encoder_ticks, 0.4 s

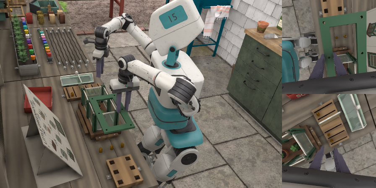R joints 126 51 -105 110 -65 95 -97, 402 -233 169, 0 0 -100, -44 -90 0, 34. L joints 149 36 -120 115 -45 82 -18, 345 151 207, 0 -1 -100, 99 17 0, 30. Torso joints 299. Base. Camera 614 1207 1079, -26 -77 -58, -96 24 11
3483,2633,848,3295,1310,3131,940,34,3741,2463,680,3354,1533,2986,1847,30,299,0,0,2048

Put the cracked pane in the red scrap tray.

3517,2567,853,3272,1359,3129,1166,30,3737,2615,693,3404,1469,3079,1817,0,299,0,0,2048
